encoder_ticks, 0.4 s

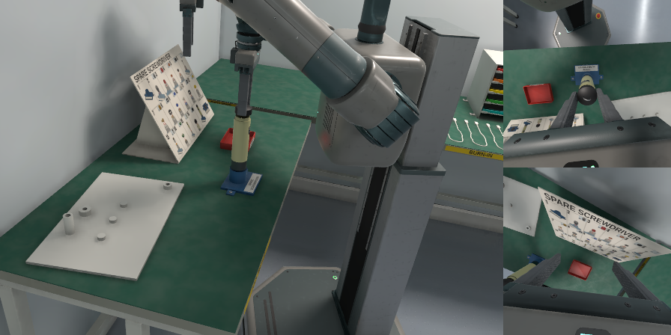R joints 116 60 -90 110 -69 107 -127, 507 -362 326, 0 0 -100, 0 -100 0, 128. L joints 127 3 -99 122 -61 66 97, 339 -80 242, 1 0 -100, 22 97 0, 47. Torso joints 613. Camera 440 1066 701, -10 -87 -49, -99 7 8
3373,2732,1028,3295,1261,3267,600,128,3494,2078,920,3440,1359,2801,3157,47,613

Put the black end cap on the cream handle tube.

3373,2732,1028,3296,1261,3267,601,128,3492,2080,920,3444,1355,2796,3160,37,613
